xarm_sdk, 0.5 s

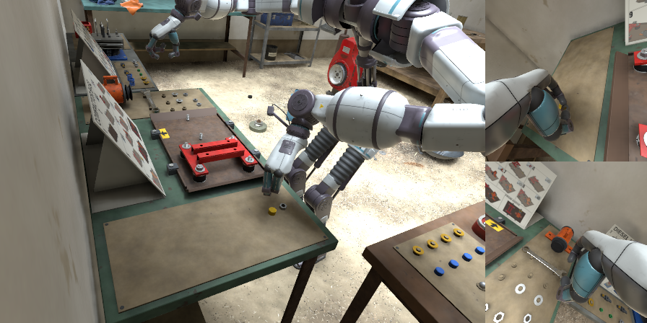R 646 -462 178, 0 -1 -100, 100 9 0, 23, tips 24 28 133, 25 88 135, 9 54 93. L 542 315 47, 1 0 -100, -76 -65 -1, 5, tips 24 -39 133, 27 -74 135, 9 -55 81. Base. Camera 978 856 608, -42 -70 -57, -89 44 12
right.set_servo_cartesian([646.3, -462.1, 178.2, 179.8, 0.4, 95.3])
right.set_gripper_position(162)
right.move_thumb(24.4, 27.9, 133.1)
right.move_index(24.9, 88.1, 135.1)
right.move_middle(8.6, 53.9, 92.7)
left.set_servo_cartesian([541.7, 315.4, 46.6, -179.7, -0.3, -49.2])
left.set_gripper_position(37)
left.move_thumb(24.3, -38.5, 132.9)
left.move_index(26.7, -73.6, 135.1)
left.move_middle(8.5, -54.7, 81.0)
base.move(0.0, 0.0, 0.0)

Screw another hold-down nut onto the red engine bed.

right.set_servo_cartesian([645.9, -462.2, 177.7, 179.8, 0.3, 95.3])
right.set_gripper_position(163)
right.move_thumb(24.4, 27.8, 133.1)
right.move_index(24.7, 88.7, 135.1)
right.move_middle(8.6, 53.8, 92.2)
left.set_servo_cartesian([524.2, 209.5, 69.4, -180.1, 0.2, -59.4])
left.set_gripper_position(0)
left.move_thumb(24.8, -41.5, 131.9)
left.move_index(27.3, -70.1, 133.8)
left.move_middle(8.5, -54.8, 81.0)
base.move(0.1, -0.1, 0.0)
